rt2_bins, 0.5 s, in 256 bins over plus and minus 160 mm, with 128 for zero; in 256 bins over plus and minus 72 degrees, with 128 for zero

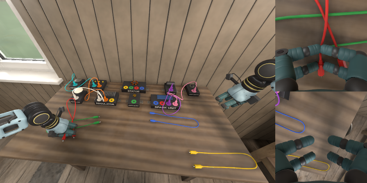R 488 -379 147, 17 6 -98, 34 -94 0, 22, tips 19 -19 109, 19 19 109, -19 19 109, -19 -19 109. L 361 397 -8, 14 2 -99, 17 -99 0, 0, tips 19 5 107, 19 -6 108, -19 -11 105, -19 10 105. Base. Camera 135 6 528, 73 6 -68, 8 -100 0

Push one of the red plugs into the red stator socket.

0 128 128 128 128 128 128 205 128 128 128 128 128 128 128 128 128 128 128 128 130 128 164 128 126 128 255 128 128 128 128 128 128 128 128 128 128 128 128 128 128 128
